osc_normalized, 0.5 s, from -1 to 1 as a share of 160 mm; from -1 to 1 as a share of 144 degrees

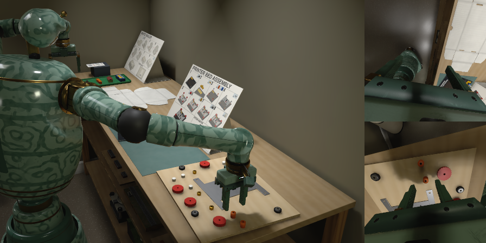R 167 -750 59, 1 1 -100, -86 52 0, 50. L 463 286 239, 0 0 -100, 78 -62 0, 110. Base. Camera -659 -1074 720, 78 48 -41, 53 -85 1

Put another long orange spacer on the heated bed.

[-0.019, -0.011, -0.077, 0.000, 0.000, 0.000, 0.50, 0.000, 0.000, 0.000, 0.000, 0.000, 0.000, -1.00, 0.000, 0.000, 0.000]
